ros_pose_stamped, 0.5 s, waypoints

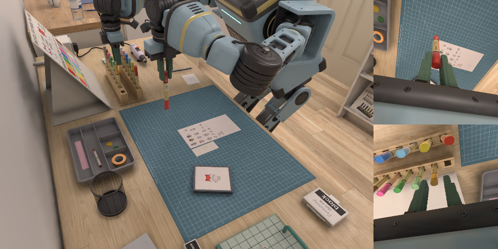R 619 -55 180, 0 0 -100, -15 99 0, 29. L 489 199 228, 0 0 -100, -97 -23 0, 15. Base. Camera 661 920 652, -25 -72 -65, -95 32 1
right_pose: {position: {x: 0.6191, y: -0.0550, z: 0.1801}, orientation: {x: -0.074, y: 0.997, z: 0.000, w: 0.002}}
right_gripper: {position: 0.0287}
left_pose: {position: {x: 0.4891, y: 0.1995, z: 0.2276}, orientation: {x: -0.785, y: 0.619, z: -0.001, w: 0.000}}
left_gripper: {position: 0.0150}
base: {forward: 0.0000, left: 0.0000, turn_left: 0.000}

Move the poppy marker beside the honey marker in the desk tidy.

right_pose: {position: {x: 0.5591, y: -0.0302, z: 0.1715}, orientation: {x: -0.077, y: 0.997, z: 0.002, w: 0.001}}
left_pose: {position: {x: 0.4894, y: 0.1994, z: 0.2273}, orientation: {x: -0.785, y: 0.620, z: -0.002, w: -0.001}}
left_gripper: {position: 0.0003}
base: {forward: 0.0003, left: 0.0001, turn_left: -0.001}
